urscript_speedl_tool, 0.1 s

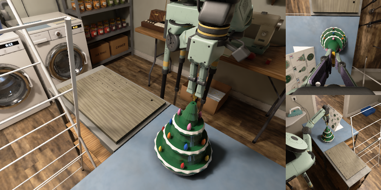R 151 279 370, 0 100 0, 68 0 74, 7. Base. Camera 591, 0 63 77, 100 -1 0

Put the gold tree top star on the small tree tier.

speedl(in_tool([-0.003, 0.004, 0.060, 0.00, 0.00, 0.00]), a=5)
rq_move(255)
set_base([0.000, 0.000, 0.00])
